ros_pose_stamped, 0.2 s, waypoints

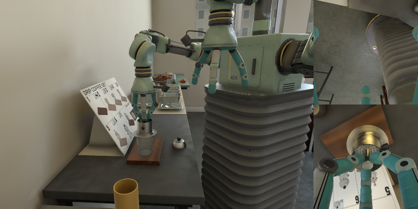R 513 -71 163, 0 0 -100, 100 6 0, 12, tips 0 -11 146, 13 8 146, -13 8 146. L 385 158 305, 0 0 -100, 18 -98 0, 142, tips 0 82 147, 71 -41 147, -71 -41 147. Base. Camera 765 571 386, -41 -88 -25, -90 43 -2
right_pose: {position: {x: 0.5127, y: -0.0715, z: 0.1633}, orientation: {x: -0.687, y: -0.727, z: 0.002, w: 0.001}}
right_gripper: {position: 0.0117}
right_thumb: {thumb_x: 0.0000, thumb_y: -0.0109, thumb_z: 0.1460}
right_index: {index_x: 0.0129, index_y: 0.0079, index_z: 0.1460}
right_middle: {middle_x: -0.0132, middle_y: 0.0081, middle_z: 0.1459}
left_pose: {position: {x: 0.3852, y: 0.1582, z: 0.3053}, orientation: {x: 0.996, y: 0.092, z: 0.000, w: 0.000}}
left_gripper: {position: 0.1421}
left_thumb: {thumb_x: 0.0000, thumb_y: 0.0820, thumb_z: 0.1466}
left_index: {index_x: 0.0711, index_y: -0.0410, index_z: 0.1465}
left_middle: {middle_x: -0.0711, middle_y: -0.0410, middle_z: 0.1465}
base: {forward: 0.0000, left: 0.0000, turn_left: 0.000}

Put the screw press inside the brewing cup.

right_pose: {position: {x: 0.5131, y: -0.0700, z: 0.1609}, orientation: {x: -0.874, y: -0.486, z: 0.002, w: 0.001}}
right_gripper: {position: 0.0000}
right_thumb: {thumb_x: 0.0000, thumb_y: 0.0008, thumb_z: 0.1402}
right_index: {index_x: -0.0038, index_y: -0.0004, index_z: 0.1361}
right_middle: {middle_x: 0.0027, middle_y: 0.0002, middle_z: 0.1369}
left_pose: {position: {x: 0.3854, y: 0.1576, z: 0.3053}, orientation: {x: 0.996, y: 0.090, z: -0.001, w: 0.000}}
base: {forward: 0.0001, left: 0.0003, turn_left: 0.000}
